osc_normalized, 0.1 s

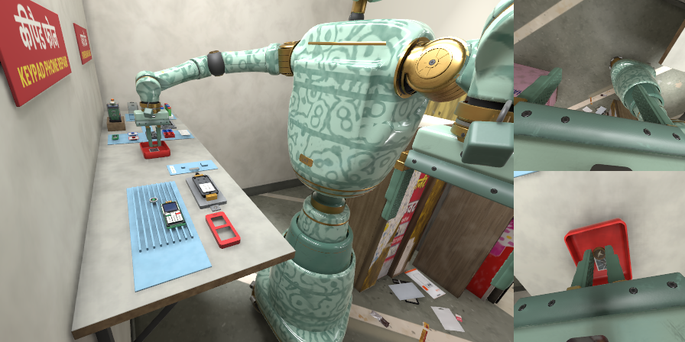R 519 -433 47, 0 0 -100, 100 -2 0, 19. L 341 427 198, 0 0 -100, 0 -100 0, 110. Base. Camera 650 499 373, -49 -76 -43, -86 51 8

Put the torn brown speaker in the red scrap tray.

[-0.001, 0.004, -0.059, 0.000, 0.000, 0.000, 0.82, 0.000, 0.000, 0.000, 0.000, 0.000, 0.000, -1.00, 0.000, 0.000, 0.000]
